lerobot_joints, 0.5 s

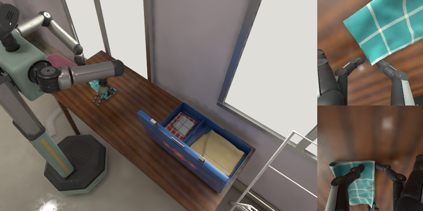R joints 79 24 -124 98 -48 -13 -20, 427 -109 24, -1 8 -100, -100 -1 1, 27, tips 0 -23 145, 23 102 130, 0 21 146, -23 101 130. L joints 82 22 -129 97 -47 -13 -142, 438 120 25, 1 -4 -100, -58 -82 3, 26, tips 0 22 145, 23 -103 129, 0 -21 147, -23 -102 130. Torso joints 853. Base. Camera -194 -1165 1452, 46 39 -80, 64 -76 0
{"right_j1.pos": 78.7, "right_j2.pos": 24.4, "right_j3.pos": -124.4, "right_j4.pos": 98.0, "right_j5.pos": -47.8, "right_j6.pos": -13.4, "right_j7.pos": -19.8, "right_grip.pos": 21, "right_thumb_x.pos": 0.0, "right_thumb_y.pos": -22.8, "right_thumb_z.pos": 144.8, "right_index_x.pos": 23.0, "right_index_y.pos": 102.1, "right_index_z.pos": 129.6, "right_middle_x.pos": 0.0, "right_middle_y.pos": 21.4, "right_middle_z.pos": 146.4, "right_ring_x.pos": -23.0, "right_ring_y.pos": 101.2, "right_ring_z.pos": 130.5, "left_j1.pos": 81.8, "left_j2.pos": 22.0, "left_j3.pos": -128.7, "left_j4.pos": 97.4, "left_j5.pos": -46.6, "left_j6.pos": -12.6, "left_j7.pos": -142.3, "left_grip.pos": 20, "left_thumb_x.pos": 0.0, "left_thumb_y.pos": 22.2, "left_thumb_z.pos": 145.1, "left_index_x.pos": 23.0, "left_index_y.pos": -102.7, "left_index_z.pos": 129.2, "left_middle_x.pos": 0.0, "left_middle_y.pos": -21.2, "left_middle_z.pos": 147.0, "left_ring_x.pos": -23.0, "left_ring_y.pos": -102.0, "left_ring_z.pos": 129.7, "t1.pos": 852.9, "forward.pos": 0.0, "left.pos": 0.0, "turn_left.pos": 0.0}

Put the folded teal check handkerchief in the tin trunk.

{"right_j1.pos": 79.0, "right_j2.pos": 24.6, "right_j3.pos": -124.3, "right_j4.pos": 98.7, "right_j5.pos": -48.2, "right_j6.pos": -14.0, "right_j7.pos": -19.3, "right_grip.pos": 21, "right_thumb_x.pos": 0.0, "right_thumb_y.pos": -23.8, "right_thumb_z.pos": 144.7, "right_index_x.pos": 23.0, "right_index_y.pos": 102.6, "right_index_z.pos": 129.2, "right_middle_x.pos": 0.0, "right_middle_y.pos": 21.8, "right_middle_z.pos": 146.7, "right_ring_x.pos": -23.0, "right_ring_y.pos": 103.2, "right_ring_z.pos": 128.5, "left_j1.pos": 81.9, "left_j2.pos": 22.5, "left_j3.pos": -128.9, "left_j4.pos": 98.2, "left_j5.pos": -46.6, "left_j6.pos": -13.1, "left_j7.pos": -142.1, "left_grip.pos": 21, "left_thumb_x.pos": 0.0, "left_thumb_y.pos": 22.3, "left_thumb_z.pos": 145.1, "left_index_x.pos": 23.0, "left_index_y.pos": -102.1, "left_index_z.pos": 130.0, "left_middle_x.pos": 0.0, "left_middle_y.pos": -21.4, "left_middle_z.pos": 147.0, "left_ring_x.pos": -23.0, "left_ring_y.pos": -102.3, "left_ring_z.pos": 129.5, "t1.pos": 852.9, "forward.pos": 0.0, "left.pos": -0.2, "turn_left.pos": 0.0}
